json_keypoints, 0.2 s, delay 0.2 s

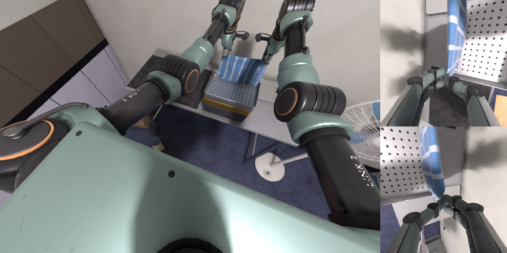R 775 -104 1119, 38 -7 -92, 93 3 38, 0, tips 0 -6 146, 12 6 146, -12 7 146. L 773 87 1104, 38 -7 -92, -93 -3 -38, 0, tips 0 6 145, 12 -4 147, -12 -3 147. Base. Camera 115 24 1518, 42 17 -89, 37 -93 0
{"right": {"points": [729.5, -95.9, 1229.4, 765.6, -104.7, 1114.8, 784.1, -104.1, 1122.4], "thumb": [0.0, -6.3, 145.7], "index": [11.5, 5.9, 145.8], "middle": [-11.5, 7.0, 146.1]}, "left": {"points": [727.9, 94.9, 1214.9, 764.1, 86.3, 1100.3, 782.6, 87.0, 1107.9], "thumb": [0.0, 5.8, 145.2], "index": [11.5, -3.7, 147.3], "middle": [-11.5, -3.4, 146.8]}, "base": [0.0, 0.0, 0.000]}

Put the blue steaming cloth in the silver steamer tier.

{"right": {"points": [728.6, -94.2, 1213.6, 761.2, -101.9, 1098.0, 779.9, -101.4, 1104.9], "thumb": [0.0, 22.3, 127.8], "index": [11.5, -15.2, 134.5], "middle": [-11.5, -14.8, 134.5]}, "left": {"points": [727.6, 97.2, 1200.8, 759.0, 88.6, 1084.9, 777.8, 89.1, 1091.7], "thumb": [0.0, -20.9, 127.7], "index": [11.5, 20.1, 134.0], "middle": [-11.5, 19.0, 134.3]}}
